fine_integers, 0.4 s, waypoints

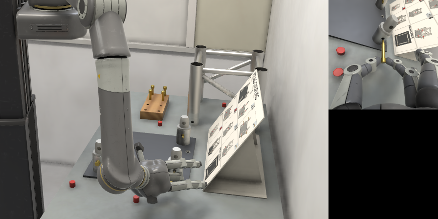R 403 -369 54, 54 63 -56, 83 -26 50, 9, tips 0 -17 175, 30 94 176, 0 15 177, -30 94 176. Base. Camera 237 -1446 775, 12 91 -41, 99 -11 4
40305,-36931,5439,-19546,-18464,-14188,914,0,-1744,17488,3034,9405,17597,0,1501,17689,-3034,9396,17593,0,0,0

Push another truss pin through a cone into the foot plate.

40648,-36072,5277,-19239,-18410,-14314,0,0,380,16459,3034,9412,17591,0,-1702,15991,-3034,9403,17587,15,0,-3
